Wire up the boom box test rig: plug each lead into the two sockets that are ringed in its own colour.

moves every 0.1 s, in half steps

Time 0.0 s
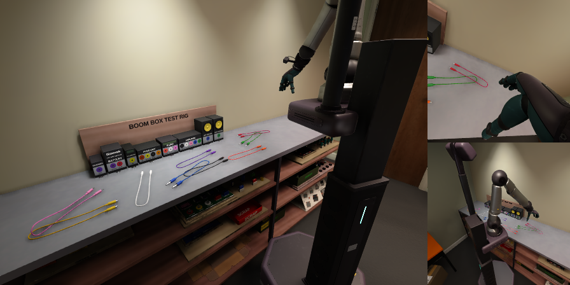C523 R606542549500600500472500596096t515488623i521606624m504606625r487607622l472604602e624428462

R501498498
R501504498
R501518498e500518500
R502538499e501536502
R502554499e503552503
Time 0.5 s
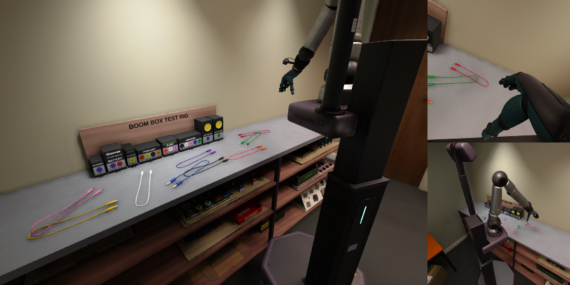C523 R606545549500600500472500596096t515488623i521606624m504606625r487607622l472604602e624430463

R502560499e505556505
R502558499e503556505
R502550499e499552498
R501532498e494542490
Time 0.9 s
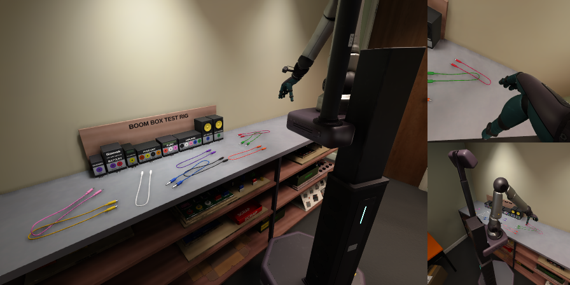C523 R606555549500600500472500596096t515488623i521606624m504606625r487607622l472604602e624439464

hold
hold
hold
hold
hold
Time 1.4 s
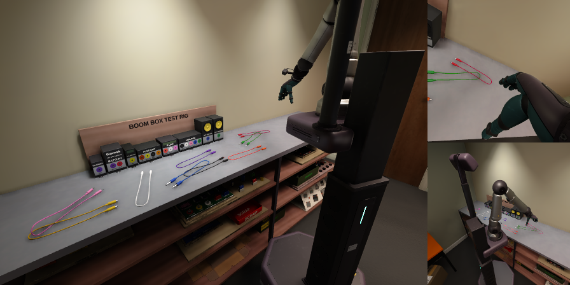C523 R606557549500600500472500596096t515488623i521606624m504606625r487607622l472604602e624443462

Rm500497500
Ri498500500m500480498r500487501l500497502
Ri496500500m501453483r500460494l502476507
Ri495500500m502444459r502439468l506444494
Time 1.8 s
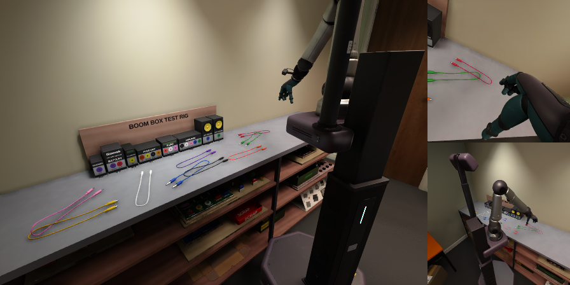C523 R606557549500600500472500596085t515488623i518605624m505570616r487578620l473589608e624443462

Rm502461454r503449451l507439465
Ri498500500m501485467r502476453l504462454
Rr501495474l501490464
Rm500499496l500500488
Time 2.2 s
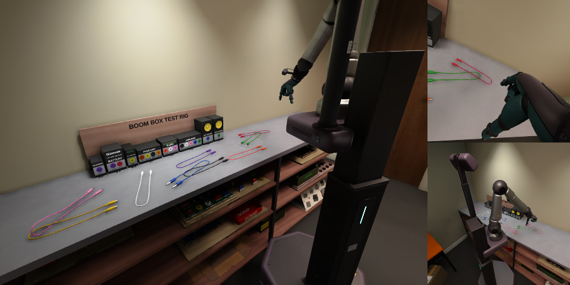C523 R606557549500600500472500596072t515488623i516605624m506544575r490540568l478538563e624443462

Rl501500498
Rl501500498 B499503502
Rl501500498 B498512507
B496523513
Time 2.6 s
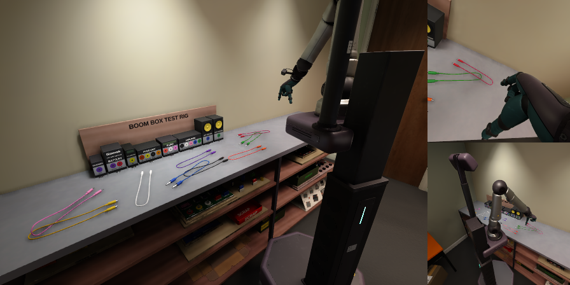C523 R603557548500600500471500596072t515488623i516605624m506543574r490540567l479538561e622443462

Rl500501499 B494534519
B491544525
B489553530
R499498496 B487559534
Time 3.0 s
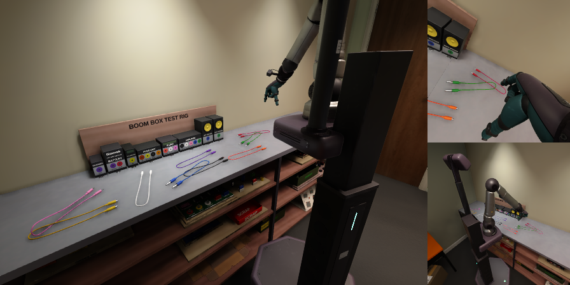C523 R577557537500600500464500593072t515488623i516605624m506543574r490540567l479539560e605442453

B486563537
B486567539
B486568540
B486568539
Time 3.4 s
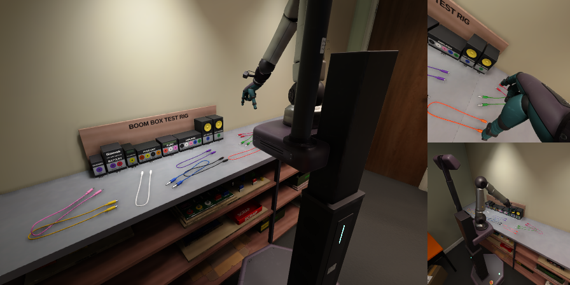C523 R540557516500600500453500589072t515488623i516605624m506543574r490540567l479539560e578442437

B486565538
B487561535
B488555532
B490548528
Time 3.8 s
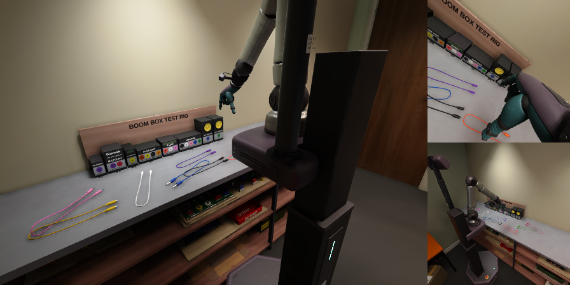C523 R510557495500600500445500583072t515488623i516605624m506543574r490540567l479539560e555442419

B492540523
B494530517
B496519511
hold
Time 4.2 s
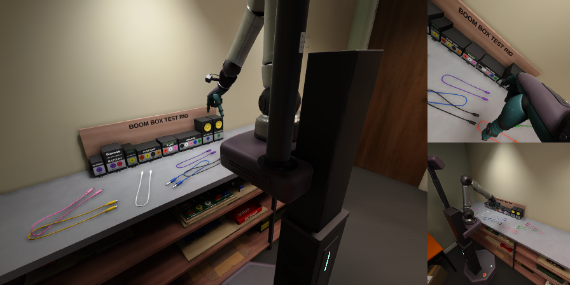C523 R497557484500600500441500581072t515488623i516605624m506543574r490540567l479539560e544443409

hold
hold
R499510504499514502500t500511501i500489501 B500501500
R495518505499528502500
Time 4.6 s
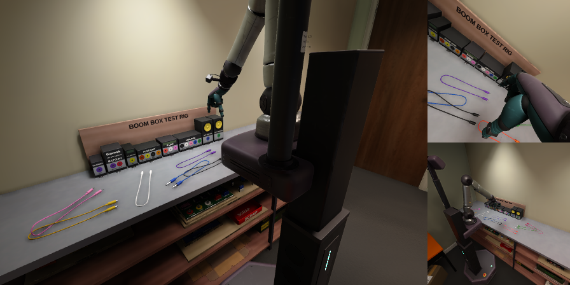C523 R497558485500600500444500583062t515494624i515599625m506543574r490540567l479539560e543443409

R493528511497540503500t500513501i500487500
R492530514497544503500t500510497i499487489
R495532517498544506500t500512490i500486484
R493530517498546506500t501513483i501489485
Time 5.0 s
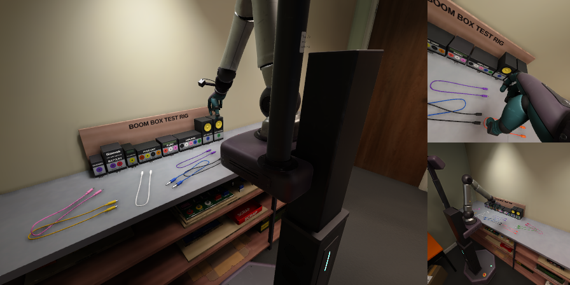C523 R495563487497600498467501594037t515510619i515580612m506543574r490540567l479539560e532444410

R493534517500552506500i502490492
R491538518500558506500t501510491i502490497
R490544522500566506500t500510497i501489500e340560469
R489550526502576509500t501510499i500495500e323586458
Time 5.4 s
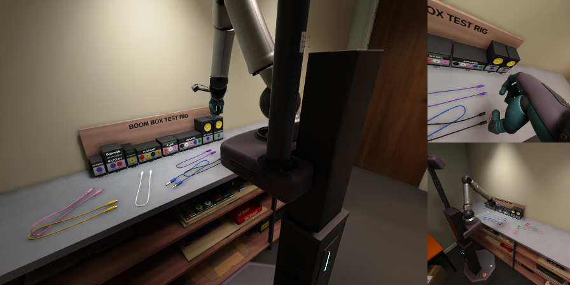C523 R494570491492600499500501600019t517522607i517568608m506543574r490540567l479539560e511450407

R488554530502584509500t501509499i500495500e309618448
R485556531504588509500t500502498i501494497m500500499r500501499l500500499
R483554531506588510500t499496500i500498500m500501500
R481556530508588508500t500500501
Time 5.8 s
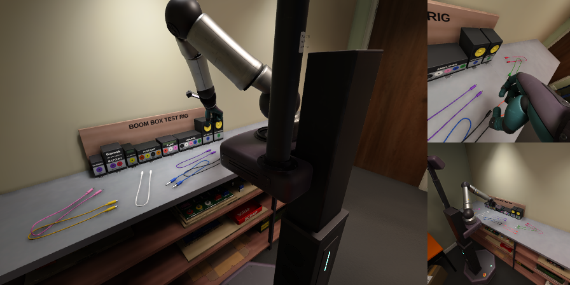C523 R490580496488599506549501587014t517525606i518564607m506544574r490540566l478539559e480472399

R483556531508588508500t501502501m500500501
R483558533509588506500t501504500l501500501
R484558535509588506500t500507497i501492497m500500499l501500500
R484558535509588505500t500502500i500499500m500501500
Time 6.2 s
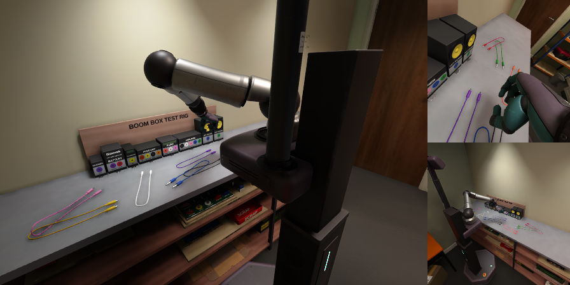C523 R487589502490598516585500552007t517531605i518561607m506543574r490540566l479539559e462503394

R484558535509590505500i500501500m500500501
R482556537512590503500t500498501m500500501
R482556537512590503500
R481554538510588501500
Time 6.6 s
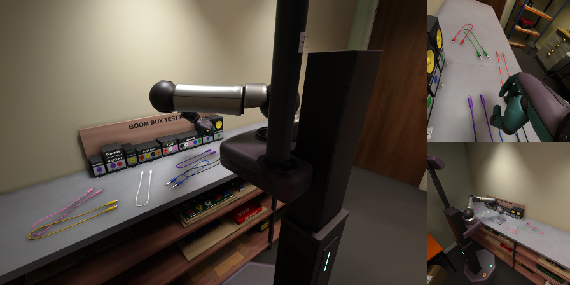C523 R483599509499597526600500503010t517529606i518564608m506544575r490540566l479539559e459524405

R481554538510588501500
R480554542511588499500
R481560540509584496500
R482570537507578496500
